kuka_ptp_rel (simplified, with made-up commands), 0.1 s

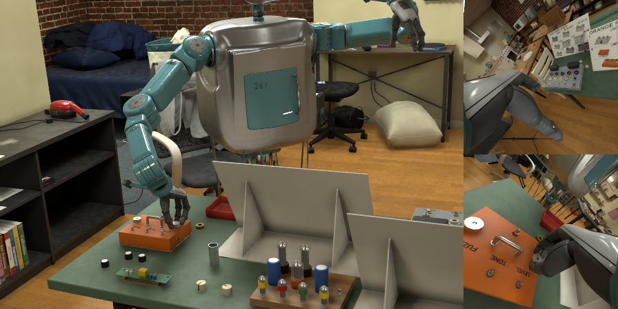R joints 44 54 -48 53 97 -98 -133, 372 -457 64, 0 0 -100, -53 85 0, 20, tips 16 28 125, 24 62 125, 6 64 125. L joints 94 66 -46 119 82 -105 47, 415 315 493, 0 0 -100, -100 0 0, 96, tips 15 12 123, 21 -106 124, 4 -106 125. Torso joints 389. Base. Camera 1996 -953 807, -88 37 -31, 41 91 -6

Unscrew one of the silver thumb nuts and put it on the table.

R: PTP_REL {A1 -1.37, A2 1.13, A3 1.43, A4 1.24, A5 1.87, A6 1.39, A7 3.31}
R: GRIP(23.1)
R: SET_thumb({thumb_x 0.0, thumb_y -0.9, thumb_z 0.1})
R: SET_middle({middle_x 0.0, middle_y 1.4, middle_z -0.1})
